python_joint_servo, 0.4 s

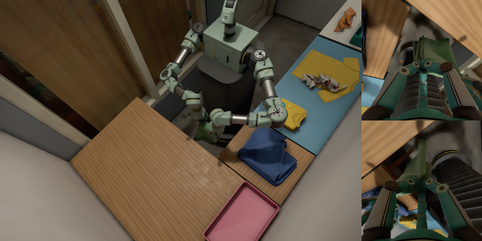R joints 76 0 -74 88 118 -121 -84, 457 111 932, -1 12 -99, -87 -49 -5, 8, tips 0 -15 146, 3 2 146, -14 8 145. L joints 92 51 -95 111 -116 97 1, 463 234 932, 0 -12 -99, 87 -48 5, 6, tips 0 4 143, -5 -4 145, -21 -8 142. Torso joints 358. Base. Camera 881 599 2204, -24 -41 -88, -66 73 -16
right.servo_j([1.333, -0.006, -1.290, 1.530, 2.056, -2.119, -1.458])
right.gripper.move(0.008)
right.move_thumb(0.000, -0.015, 0.146)
right.move_index(0.003, 0.002, 0.146)
right.move_middle(-0.014, 0.008, 0.145)
left.servo_j([1.599, 0.896, -1.651, 1.936, -2.032, 1.692, 0.010])
left.gripper.move(0.006)
left.move_thumb(0.000, 0.004, 0.143)
left.move_index(-0.005, -0.004, 0.145)
left.move_middle(-0.021, -0.008, 0.142)
torso.move(0.358)
base.move(0.000, 0.000, 0.000)

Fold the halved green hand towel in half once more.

right.servo_j([1.246, -0.017, -1.275, 1.450, 1.937, -2.089, -1.568])
right.gripper.move(0.024)
right.move_thumb(0.000, 0.010, 0.130)
right.move_index(-0.028, -0.016, 0.115)
right.move_middle(0.015, -0.009, 0.122)
left.servo_j([1.518, 0.861, -1.665, 1.853, -2.063, 1.618, -0.004])
left.gripper.move(0.021)
left.move_thumb(0.000, -0.016, 0.129)
left.move_index(-0.030, 0.018, 0.116)
left.move_middle(0.004, 0.002, 0.129)
